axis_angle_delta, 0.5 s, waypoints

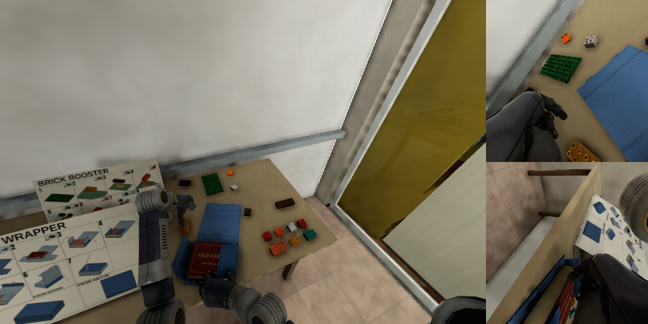R 315 71 804, 77 14 -62, -20 98 -2, 48, tips 10 4 124, 15 91 125, 6 43 74, -10 40 66, -21 39 59. L 537 198 850, -6 2 -100, -97 23 6, 49, tips 15 -2 124, 15 -90 125, 6 -44 74, -10 -40 66, -21 -39 60. Base. Camera 117 -6 1444, 79 -6 -61, -7 -100 0

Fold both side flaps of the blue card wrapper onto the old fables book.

right position: 0.1 0.0 -0.7; rotation: 0.56 0.82 0.15 1.8; gripper: 3.4; thumb: 1.4 0.6 0.1; index: 0.0 -0.1 0.0; middle: 0.0 0.0 0.1; ring: 0.0 0.0 0.0; little: 0.0 0.0 0.1
left position: -7.0 0.5 -0.5; rotation: -0.21 -0.57 -0.79 15.7; gripper: 4.9; thumb: 0.0 0.0 0.0; middle: 0.0 0.0 0.1; ring: 0.0 0.1 0.0; little: -0.1 0.0 0.0
base: 0.0 0.1 0.0
